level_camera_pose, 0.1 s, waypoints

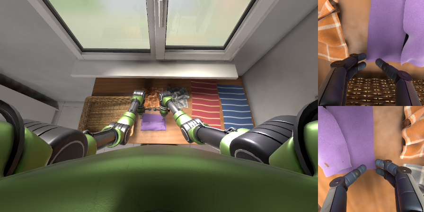R 39 993 300, 0 100 1, 6 -1 100, 20, tips 0 -19 145, 12 17 146, -12 18 146. L -143 992 312, 0 100 0, -6 0 -100, 20, tips 0 19 146, 12 -19 147, -12 -18 147. Base. Head 0 69. Camera 1027, 0 93 36, 100 0 0
R510748325500600501506499600020t500500500i500500500m500500500 L464748328500600500494500400020t500500500i500500500m500500500 B500500500 E500500

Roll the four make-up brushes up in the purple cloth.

Rm500501501 Lt500501499 E497499
